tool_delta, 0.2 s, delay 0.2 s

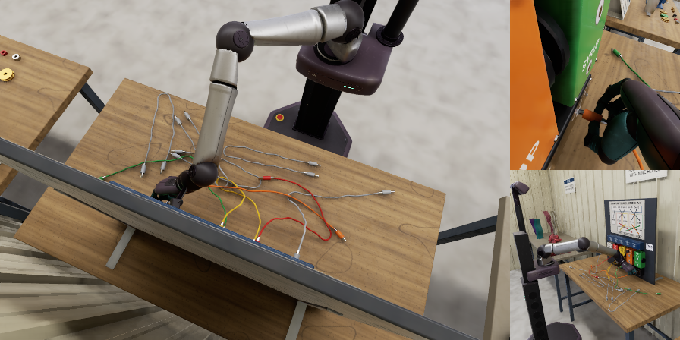R -282 937 240, -16 91 -39, -92 1 38, 2, tips 19 36 106, 19 61 107, 7 46 62, -10 44 56, -22 42 51. Base. Camera 998, 0 93 37, 100 0 0

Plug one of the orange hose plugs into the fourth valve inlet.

R514499503500506500498t502516491i503484490m500500501r500500500l500500500 B500500500
